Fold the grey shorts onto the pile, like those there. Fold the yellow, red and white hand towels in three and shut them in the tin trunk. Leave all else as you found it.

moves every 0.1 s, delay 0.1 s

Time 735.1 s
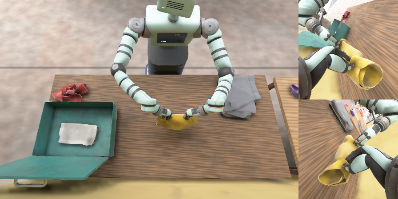C570 R521737307500598479600499497003t514534602i517550605m505549605e451704370 L557737307500598480600499498001t517464603i518449606m501453605e615718371

R500495503 L500494503
hold
L500498501
hold
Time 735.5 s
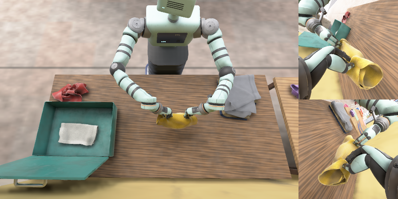C570 R521735307500598479600499497003t514534602i517550605m505549605e451704370 L557735307500598480600499498001t517464603i518449606m501453605e615718370

hold
hold
hold
hold
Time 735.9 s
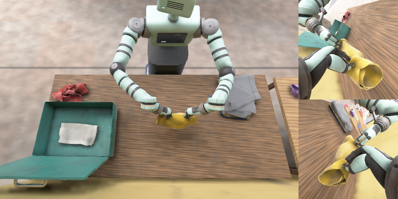C570 R521735307500598479600499497003t514534602i517550605m504549605e451704370 L557735307500598480600499498001t517464603i518449606m501453605e615718370

hold
hold
hold
R498491502498500500500 L499491502498500500500
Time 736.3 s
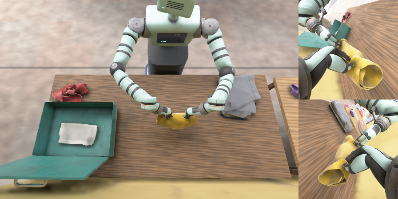C570 R521735307500598479600499497003t514534602i517550605m505549605e451704370 L557735307500598480600499498001t517464603i518449606m501453605e615718370

R497484503497500500500 L497484503497499501500
R495478504496499501500 L496478504496499501500
R494475504496499501500 L495475505495500500500
R495473505496500500500 L495474505495500500500
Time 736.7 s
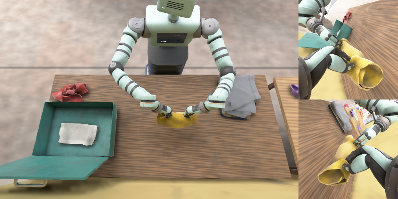C570 R519728308500597475600500498003t514534602i517550605m504549605e449700370 L555728308500597475600500498001t517464603i518449606m501453605e616715370

R495473504495500500500 L495473504495499500500
R495473504495499500500 L495473504495499500500
R494474504496499500500 L494473504495499500500
R495475504496499500500 L494475504496500501500
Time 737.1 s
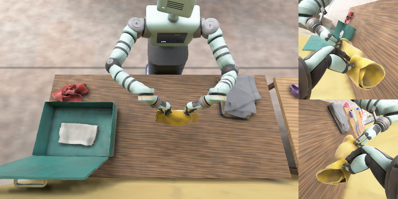C570 R517717309500595468600500499003t514534602i517550605m505549605e446695372 L553717309500595468600500499001t516464603i518449606m501453605e616709369

R495477503496500500500 L495477504496500501500
R496481503497500500500 L497481503496500500500
R498486503498500501500 L498486503
R499492502 L499492502499499500500
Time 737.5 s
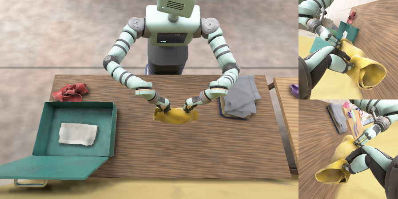C570 R515708310500593463600500499003t514534602i517550605m505549605e445691373 L551708310500593462600500499001t516464603i518449606m501453605e615705369

R500497502499500500500
hold
hold
R499498501
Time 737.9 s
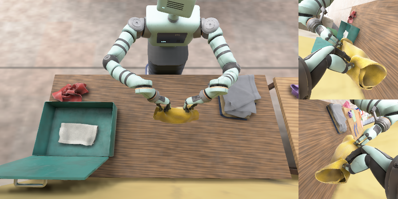C570 R515708310500593462600500499003t514534602i517550605m505549605e444691373 L551707310500593462600500500001t516464603i518449606m501453605e615705369

hold
hold
hold
B500499500
B501495500
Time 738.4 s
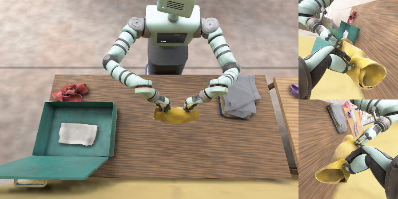C570 R515707310500593462600500499003t514534602i517550605m505549605e444691373 L551707310500593462600500500001t516464603i518449606m501453605e615705369

B502488500
B502481500
B503474500
B504467500
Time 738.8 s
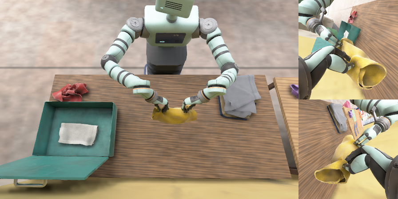C570 R511707309499593462600501499003t514534602i517550605m505549605e439691372 L547708309500593462600501500001t516464603i518449606m501453605e610705368

B505460500
B506455500
B506450500
B506446500
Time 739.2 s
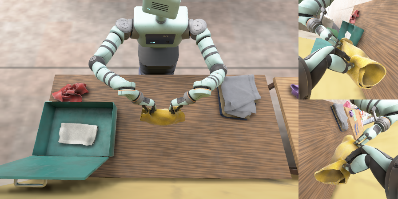C570 R491707307499593462600500499003t514534602i517550605m505549605e417691370 L526707307500593462600500500001t516464603i518449606m501453605e588705366

R499498502 B507441500
B508437499
B508434499
B508432500
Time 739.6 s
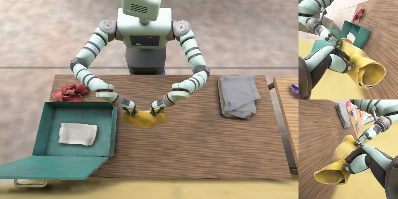C570 R464707304499593462600500499003t514534602i517550605m505549605e389691367 L500707304500593462600500500001t516464603i518449606m501453605e560705362

B509431500
B509430500
B509430500
B508430500
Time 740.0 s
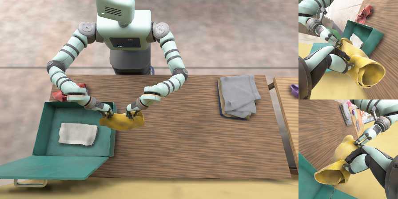C570 R433707300499593462600500499003t514534602i517550605m505549605e358691363 L469707300500593462600500500001t516464603i518449606m501453605e529705359

B508431499
B508433499
B508437500
B508440500
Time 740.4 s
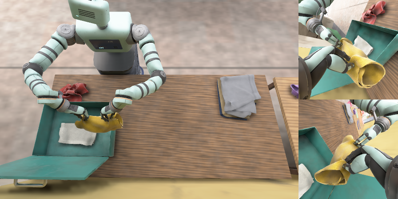C570 R402707297500593462600500499003t513534602i517550605m505549605e329691360 L438707297500593462600500500001t516464603i518449606m501453605e499705356

B507444500
B506449500
B506454500
B505460500
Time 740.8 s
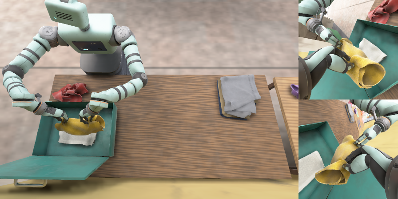C570 R378708294500593462600500499003t513534602i517550605m505549605e306691357 L414707294500593462600500500001t516464603i518449606m501453605e476705353

B504466500
B503472500
B503478500
B502486500
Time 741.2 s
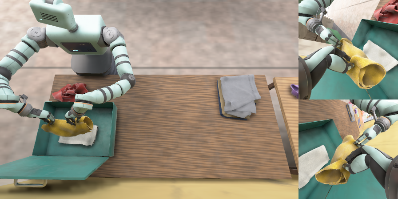C570 R364708293500593462600500499003t513534602i517550605m505549605e293691356 L399707293500593462600500500001t516464603i518449606m501453605e464705351

B501493500
hold
hold
hold
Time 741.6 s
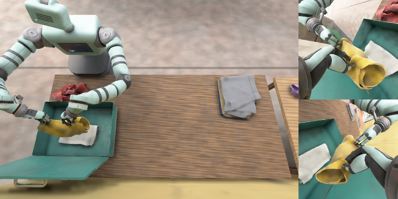C570 R361707292499593462600500499003t514534602i517550605m505549605e291691356 L397707292500593462600500500001t516464603i518449606m501453605e462705351

hold
hold
hold
hold
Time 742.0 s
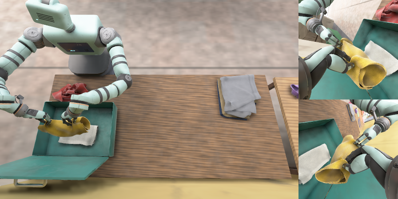C570 R361707293499593462600500499003t513534602i517550605m505549605e291691356 L397707292500593462600500500001t516464603i518449606m501453605e462705351

hold
hold
hold
hold
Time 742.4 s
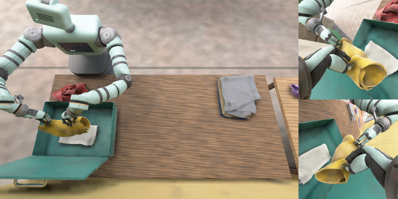C570 R361707292499593462600500499003t514534602i517550605m505549605e291691356 L397707292500593462600500500001t516464603i518449606m501453605e462705351

hold
R499504499 L499504499
R497511497501500500500 L497511497501500500500
R496517494502500500500 L496517494502500500500
R495520493502501500500 L495520493502501500500
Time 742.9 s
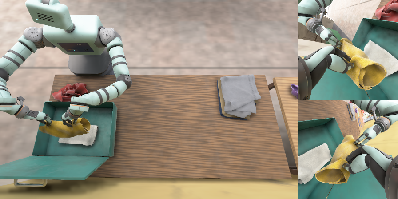C570 R360712291500593464600500499003t514534602i517550605m505549605e291694355 L396712290500593464600500500001t516464603i518449606m501453605e460707351

R495521493502501500500 L495521493502501500500
R496522493502500500500 L495521493502500500500
R497522493502500500500 L497521493502500500500
R498521494 L498522494502501500500
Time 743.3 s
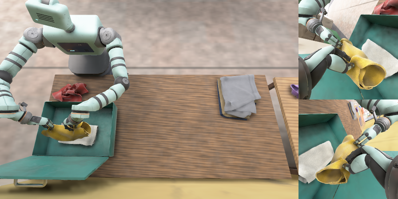C570 R358723287500594467600500498003t513534602i517550605m505549605e292699355 L394723287500595467600500499001t516464603i518449606m501453605e457712350

R498522494502501500500 L499522494
R499522493502501500500 L499521494501500500500
R500522494502500500500 L500522494502500499500
R500521494502500500500 L500522493503500499500
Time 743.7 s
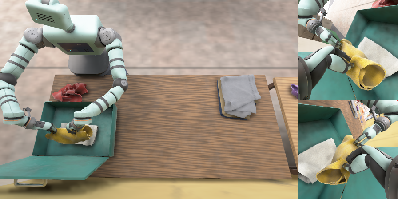C570 R358732284500595470600500498003t513534602i517550605m505549605e294704354 L393732284500595470600500498001t517464603i518449606m501453605e455715350

R500522494502500500500 L500522494503500500500
R500522494502500500500 L500521495
R501520495502500500500 L500520495501500500500
R500518496502500500500 L501519496502500500500
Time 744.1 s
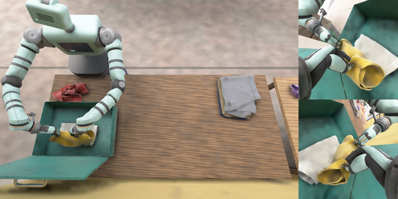C570 R358742281500596473600500498003t514534602i517550605m505549605e298709353 L393742281500596473600499497001t517464603i518449606m501453605e451718350

R500515497 L500514497
R500510498501500500500 L500509498501499500500
R500504500 L500504500
L500500502500500500500
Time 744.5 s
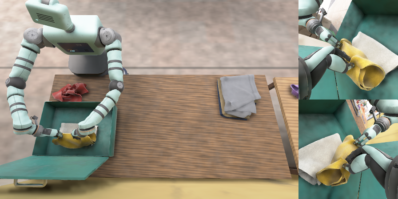C570 R358749279500597476600499498003t514534602i517550605m505549605e302712352 L393749279500597476600499498001t517464603i518449606m501453605e447720350

hold
hold
L501498501
hold
hold
